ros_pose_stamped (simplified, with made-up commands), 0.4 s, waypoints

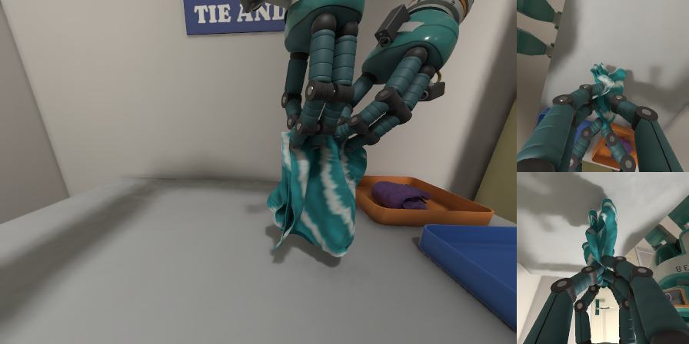R 427 -79 191, -22 55 -81, -92 -39 -1, 0, tips 0 -7 147, 12 5 148, -12 5 148. L 403 -22 193, -2 5 -100, 92 38 0, 0, tips 0 9 146, 12 -5 148, -12 -6 148. Base. Head 6 17. Camera 195 9 208, 95 10 -29, 10 -99 0
right_pose: {position: {x: 0.4268, y: -0.0785, z: 0.1910}, orientation: {x: -0.793, y: 0.525, z: 0.254, w: 0.177}}
right_gripper: {position: 0.0000}
right_thumb: {thumb_x: 0.0000, thumb_y: -0.0067, thumb_z: 0.1466}
right_index: {index_x: 0.0115, index_y: 0.0054, index_z: 0.1477}
right_middle: {middle_x: -0.0115, middle_y: 0.0046, middle_z: 0.1479}
left_pose: {position: {x: 0.4034, y: -0.0222, z: 0.1934}, orientation: {x: -0.555, y: -0.831, z: -0.014, w: 0.023}}
left_gripper: {position: 0.0000}
left_thumb: {thumb_x: 0.0000, thumb_y: 0.0094, thumb_z: 0.1464}
left_index: {index_x: 0.0115, index_y: -0.0053, index_z: 0.1475}
left_middle: {middle_x: -0.0115, middle_y: -0.0055, middle_z: 0.1480}
base: {forward: 0.0000, left: 0.0000, turn_left: 0.000}
head: {pan: 0.102, tilt: 0.298}

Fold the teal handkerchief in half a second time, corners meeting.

right_pose: {position: {x: 0.4296, y: -0.0781, z: 0.1812}, orientation: {x: -0.791, y: 0.528, z: 0.253, w: 0.178}}
right_thumb: {thumb_x: 0.0000, thumb_y: 0.0128, thumb_z: 0.1367}
right_index: {index_x: 0.0115, index_y: -0.0098, index_z: 0.1404}
right_middle: {middle_x: -0.0115, middle_y: -0.0118, middle_z: 0.1401}
left_pose: {position: {x: 0.4055, y: -0.0215, z: 0.1841}, orientation: {x: -0.555, y: -0.832, z: -0.014, w: 0.023}}
left_thumb: {thumb_x: 0.0000, thumb_y: -0.0101, thumb_z: 0.1369}
left_index: {index_x: 0.0115, index_y: 0.0085, index_z: 0.1411}
left_middle: {middle_x: -0.0115, middle_y: 0.0105, middle_z: 0.1402}
base: {forward: -0.0001, left: -0.0001, turn_left: 0.000}
